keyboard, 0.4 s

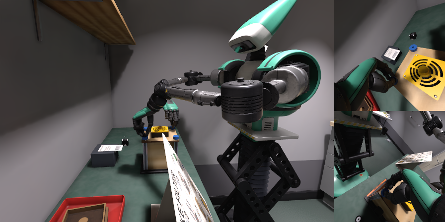R 33 258 903, 1 100 1, 45 1 -89, 9, tips 15 36 124, 23 58 125, 7 62 128, -10 40 66, -21 39 60. L -100 262 754, 0 100 1, 92 0 -40, 4, tips 19 -39 123, 24 -58 125, 6 -57 124, -10 -40 66, -22 -39 59. Base. Camera 450, 0 21 98, 100 0 0

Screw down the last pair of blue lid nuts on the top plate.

R> w1 k1 q39 l1 x1 L> e39 z9 thumb -3 3 0
